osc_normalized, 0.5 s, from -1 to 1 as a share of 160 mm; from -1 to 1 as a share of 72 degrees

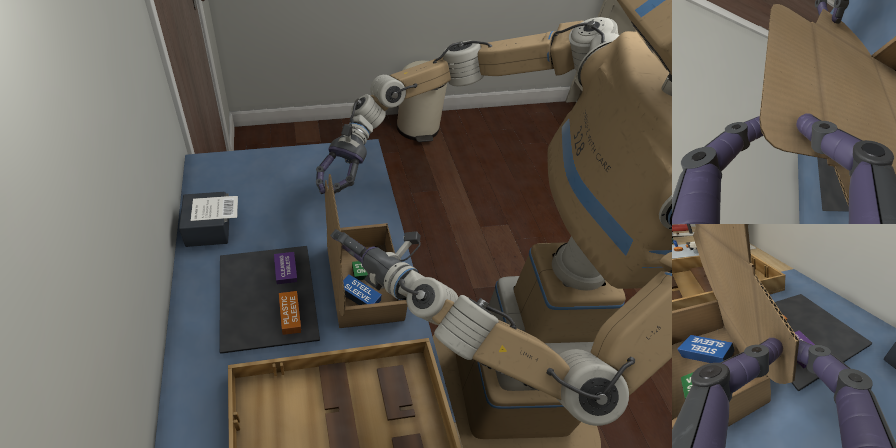R 614 -129 170, 45 84 -31, 88 -47 0, 2, tips 0 -9 147, 0 10 148. L 588 112 267, 59 -76 -26, -49 -9 -86, 20, tips 0 19 146, 0 -18 146. Base. Camera 615 752 1041, -2 -66 -75, -100 3 0

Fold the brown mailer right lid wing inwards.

[-0.121, -0.010, -0.013, 0.000, 0.000, 0.000, 1.00, 0.000, 0.058, -0.028, 0.000, -0.079, -0.039, -0.381, -0.038, -0.158, 0.449, -0.579, -0.194, 0.68, 0.000, 0.000, 0.000, 0.000, 0.000, 0.000, 0.000, 0.000, 0.000]
